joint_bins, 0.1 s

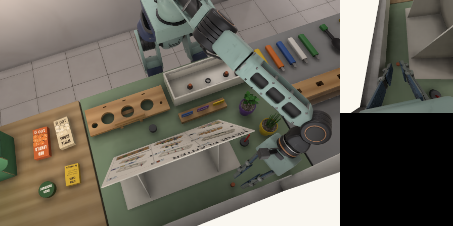R joints 5 72 45 45 103 -86 109, 730 -31 77, 11 -56 -82, -98 -22 2, 27. Torso joints 355. Base. Camera 791 -256 891, -40 10 -91, 35 94 -5

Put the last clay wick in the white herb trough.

128 128 128 128 128 128 128 49 128 128 128 128
